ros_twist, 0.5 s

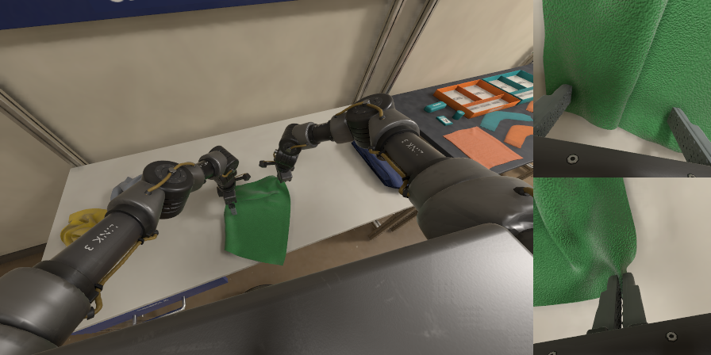R 604 -203 892, 26 0 -97, 97 0 26, 4. L 562 29 840, -1 0 -100, -100 0 1, 109. Base. Head -14 54. Camera 118 -19 1605, 57 -14 -81, -25 -97 0

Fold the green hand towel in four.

right_twist: {linear: {x: -0.031, y: -0.006, z: 0.009}, angular: {x: 0.00, y: 0.00, z: 0.00}}
right_gripper: {position: 0.000}
left_twist: {linear: {x: -0.034, y: -0.001, z: 0.002}, angular: {x: 0.00, y: 0.00, z: -0.01}}
left_gripper: {position: 0.089}
cmd_vel: {linear: {x: 0.000, y: 0.000}, angular: {z: 0.000}}
head: {pan: 0.00, tilt: 0.00}
